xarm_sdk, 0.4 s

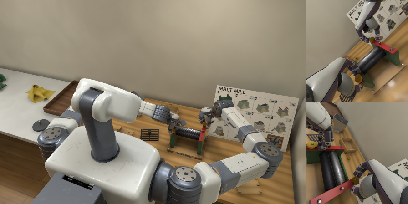R 655 -187 873, 0 0 -100, 76 65 0, 30, tips 15 24 124, 24 69 125, 6 69 125, -10 40 66, -22 39 59. L 550 -40 873, 0 0 -100, -99 12 0, 31, tips 14 -24 124, 25 -70 125, 6 -70 126, -10 -42 58, -22 -41 53. Base. Camera -289 -301 1780, 71 31 -63, 38 -92 -3
right.set_servo_cartesian([654.9, -187.1, 872.7, 180.0, -0.3, 130.9])
right.set_gripper_position(268)
right.move_thumb(15.1, 24.0, 124.3)
right.move_index(23.8, 69.1, 125.2)
right.move_middle(6.3, 69.4, 125.0)
right.move_ring(-10.0, 40.4, 65.8)
right.move_little(-21.5, 38.9, 59.4)
left.set_servo_cartesian([549.5, -40.1, 873.1, -179.8, 0.0, -96.8])
left.set_gripper_position(270)
left.move_thumb(14.1, -24.4, 124.2)
left.move_index(24.7, -70.1, 125.1)
left.move_middle(5.9, -69.9, 125.6)
left.move_ring(-10.0, -41.7, 57.9)
left.move_little(-21.9, -41.3, 52.8)
base.move(0.0, 0.0, 0.0)

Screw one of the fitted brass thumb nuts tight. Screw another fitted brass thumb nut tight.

right.set_servo_cartesian([655.0, -187.0, 872.7, 180.0, -0.3, 131.1])
right.set_gripper_position(267)
right.move_thumb(15.0, 24.1, 124.3)
right.move_index(23.8, 69.0, 125.2)
right.move_middle(6.2, 69.3, 125.0)
right.move_ring(-10.0, 40.4, 65.7)
right.move_little(-21.0, 38.9, 59.2)
left.set_servo_cartesian([549.6, -39.8, 873.1, -179.8, 0.0, -96.5])
left.set_gripper_position(269)
left.move_thumb(14.9, -24.3, 124.2)
left.move_index(24.0, -69.3, 125.1)
left.move_middle(6.3, -69.6, 125.6)
left.move_ring(-10.0, -40.2, 63.0)
left.move_little(-21.6, -39.9, 57.9)
base.move(0.0, 0.1, 0.0)
